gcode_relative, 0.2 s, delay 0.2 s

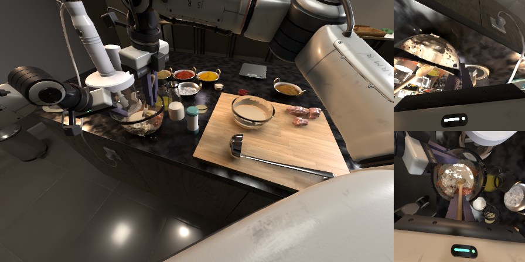R 555 -30 148, 16 14 -98, 67 -74 1, 11. L 631 95 62, 53 -30 -79, 22 95 -22, 11. Base. Head -22 47. Camera 144 -30 401, 63 -26 -73, -38 -93 0

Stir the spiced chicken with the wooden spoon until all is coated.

T1 G91 G1 X15.4 Y10.8 Z-2.9 A2.6 B-2.8 C-0.7 S9.3
T2 G91 G1 X0.0 Y0.0 Z0.0 A0.0 B0.0 C0.0 S0.0
